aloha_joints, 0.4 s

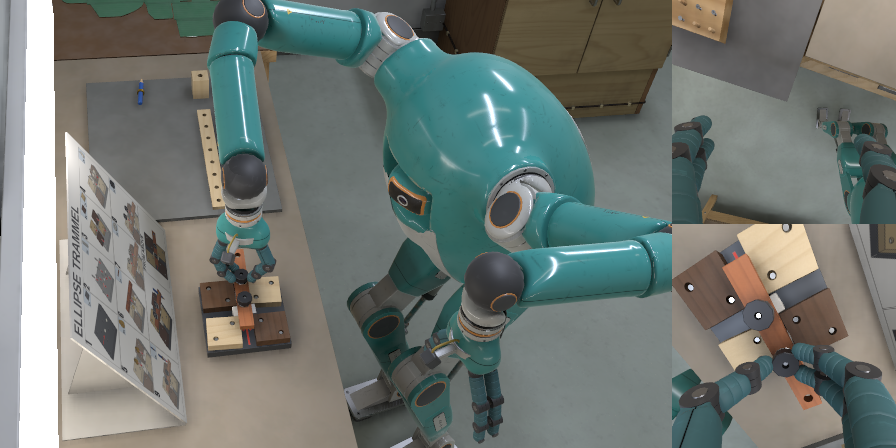R joints 140 36 -104 90 118 -70 114, 489 29 70, 0 0 -100, 76 -65 -1, 16, tips 0 -18 145, 12 15 146, -12 17 146. L joints 68 132 -30 106 -53 95 -78, 353 463 238, 0 0 -100, 0 -100 0, 126, tips 0 75 145, 12 -74 147, -12 -74 147. Torso joints 376. Base. Camera 929 986 1339, -37 -57 -73, -89 46 9
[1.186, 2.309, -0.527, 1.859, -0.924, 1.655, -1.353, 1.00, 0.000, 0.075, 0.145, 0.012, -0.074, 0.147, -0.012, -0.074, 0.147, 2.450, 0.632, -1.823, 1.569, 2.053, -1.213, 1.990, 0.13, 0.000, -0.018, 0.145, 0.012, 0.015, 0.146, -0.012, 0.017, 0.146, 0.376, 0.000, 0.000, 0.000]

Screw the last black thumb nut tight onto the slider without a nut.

[1.188, 2.311, -0.526, 1.857, -0.922, 1.657, -1.354, 1.00, 0.000, 0.075, 0.145, 0.012, -0.074, 0.147, -0.012, -0.074, 0.147, 2.555, 0.590, -1.974, 1.557, 2.186, -1.119, 2.810, 0.01, 0.000, -0.010, 0.142, 0.012, 0.010, 0.144, -0.012, 0.010, 0.144, 0.375, 0.000, 0.000, 0.000]
